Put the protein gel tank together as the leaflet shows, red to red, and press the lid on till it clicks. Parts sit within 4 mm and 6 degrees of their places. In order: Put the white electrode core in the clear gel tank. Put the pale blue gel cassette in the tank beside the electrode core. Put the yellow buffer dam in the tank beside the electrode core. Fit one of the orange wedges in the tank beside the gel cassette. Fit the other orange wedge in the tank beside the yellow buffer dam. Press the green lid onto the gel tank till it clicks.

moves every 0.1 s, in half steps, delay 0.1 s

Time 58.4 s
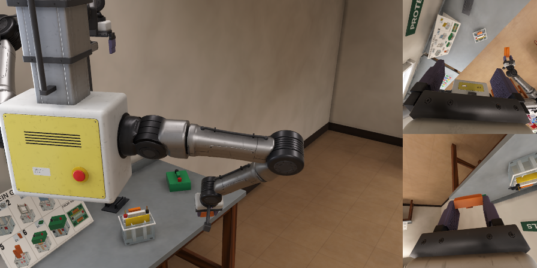C522 R507711572493582557401500488049e560620507 L404576633500600500599500485094e331555606

R477498523497524519500
R464498535494534529500
R459498541493544536500
R456498544491548537500
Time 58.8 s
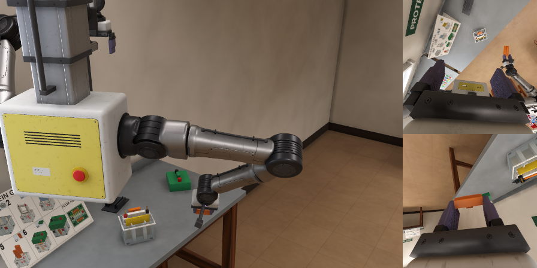C522 R502711576491583556401487504049e560625511 L404576633500600500599500485094e331555606

R455498543491548537500
R453498542491550537500
R452496540490550539500
R453496539490548539500
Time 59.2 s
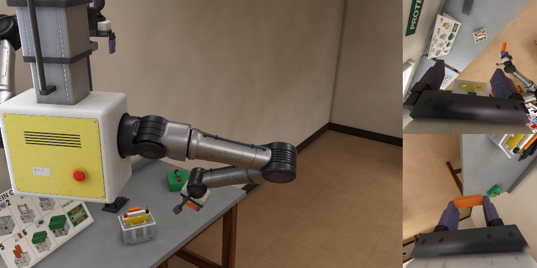C522 R492710585488583554417462541049e558635519 L404576633500600500599500485094e331555606

R454498537488548538500
R453500533487550536500
R451498532487550536500
R452498527487550536500
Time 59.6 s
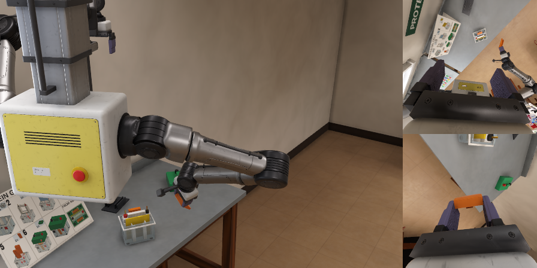C522 R482710593484584552452447570049e555645528 L404576633500600500599500485094e331555606

R454498526487550536500
R452498525487550536500e474542530
R450498520485550535500
R452498516484550537500
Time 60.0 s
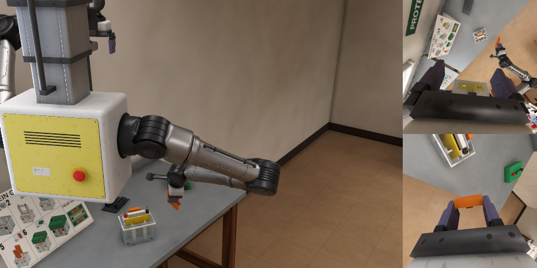C522 R471710599480584550497448585049e549655534 L404576633500600500599500485094e331555606

R451500510484550537500
R449500506483550535500
R448500502484550534500
R449500498482550532500
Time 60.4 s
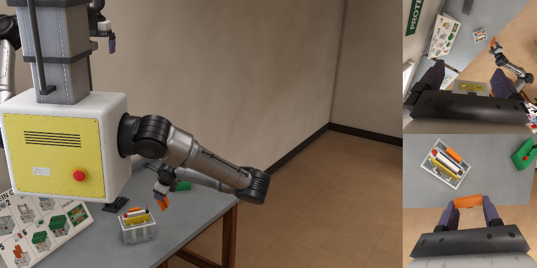C522 R460710602476584548543465583049e542666538 L404576633500600500599500485094e331555606

R450500496481550534500
R450498496481550534500
R450500496481548534500
R453510496482546530500
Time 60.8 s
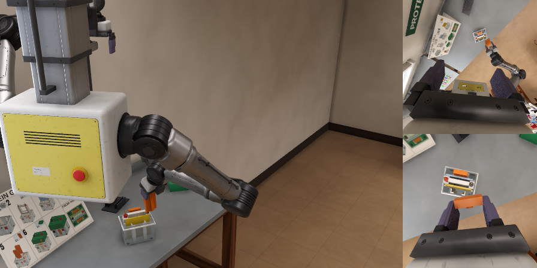C522 R448709601472584546580494560049e529681538 L404576633500600500599500485094e331555606

R459520496483540525500
R473526498490526518500
R489528498496512507500
R497520500
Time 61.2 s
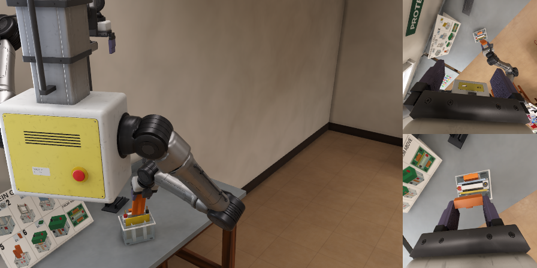C522 R440713601470584545592513538049e522687535 L404576633500600500599500485094e331555606

hold
hold
R503498500499500502500
hold
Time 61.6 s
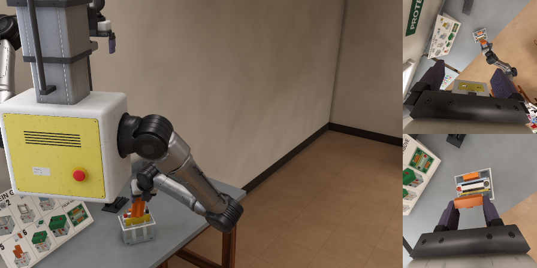C522 R440716601470584545592514537049e521688534 L404576633500600500599500485094e331555606

R500500500
R499502502
R499514502501498498500e502498504
R499526504
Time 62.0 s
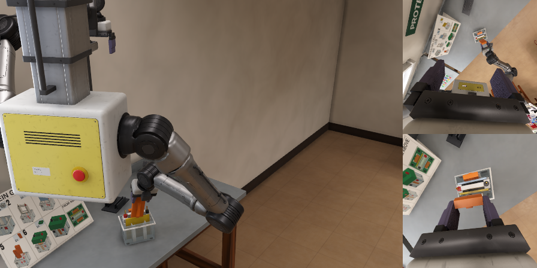C522 R440716601469584544592514537049e521688534 L404576633500600500599500485094e331555606

R500528506
R500524503
R502516501
R504512501
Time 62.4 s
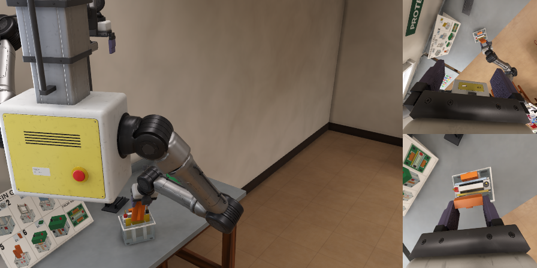C522 R440721602469584545592513537049e521688534 L404576633500600500599500485094e331555606

R506508502
R506506502
R500508500501500496500
R496512499504500490500
